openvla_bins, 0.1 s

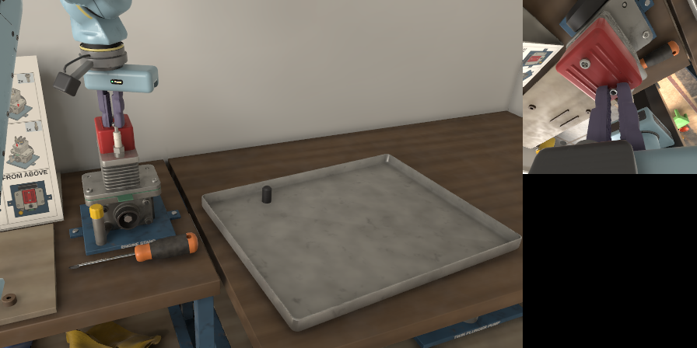R -242 -89 776, -3 88 47, 100 7 -6, 7. Base. Camera 507, 3 -88 -48

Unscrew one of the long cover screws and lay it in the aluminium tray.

129 129 127 129 90 109 0 128 128 128
